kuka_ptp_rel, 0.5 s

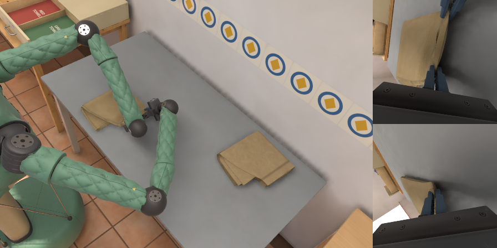R joints 68 57 -74 106 -62 64 -147, 722 -189 26, -13 72 -68, 3 -68 -73, 6. L joints 109 -14 -119 94 -78 105 -84, 595 -197 26, 20 72 -67, 2 -68 -73, 5. Torso joints 536. Base. Camera 53 -1116 1389, 45 42 -79, 76 -65 9

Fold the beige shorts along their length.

R: PTP_REL {A1 0.28, A2 0.13, A3 0.30, A4 0.04, A5 0.33, A6 0.49, A7 0.19}
R: GRIP(32.7)
L: PTP_REL {A1 0.33, A2 0.04, A3 0.36, A4 -0.01, A5 0.12, A6 0.24, A7 -0.18}
L: GRIP(31.8)
